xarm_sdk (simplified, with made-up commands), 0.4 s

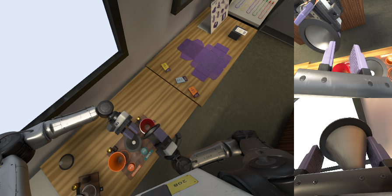R 233 -64 402, 92 38 10, -2 29 -96, 90. L 274 27 396, -82 -52 -26, -33 79 -52, 32. Base. Head -20 69. Camera 212 -19 962, 34 -12 -93, -34 -94 0
right.set_servo_cartesian([233.4, -64.0, 402.4, -84.2, 15.9, -66.0])
right.set_gripper_position(812)
left.set_servo_cartesian([273.7, 26.9, 395.7, -116.4, -54.3, 144.3])
left.set_gripper_position(290)
base.move(0.0, 0.0, 0.0)
head.move(-20.0, 68.8)

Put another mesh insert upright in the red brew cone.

right.set_servo_cartesian([221.6, -54.6, 415.2, -79.5, 14.3, -63.5])
right.set_gripper_position(786)
left.set_servo_cartesian([273.2, 24.0, 402.1, -114.4, -57.5, 145.8])
base.move(0.0, 0.1, 0.0)
head.move(-19.9, 68.8)
